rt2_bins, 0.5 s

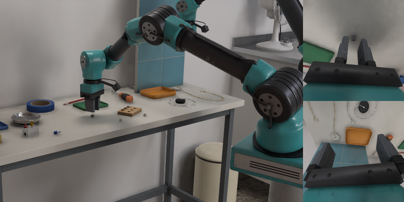R 636 -337 242, 0 0 -100, 0 100 0, 94. L 794 119 39, -1 0 -100, -12 99 0, 24. Camera -407 1624 622, 50 -82 -27, -85 -53 4

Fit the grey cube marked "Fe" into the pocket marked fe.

0 128 128 128 128 128 128 0 128 129 115 128 126 128 190
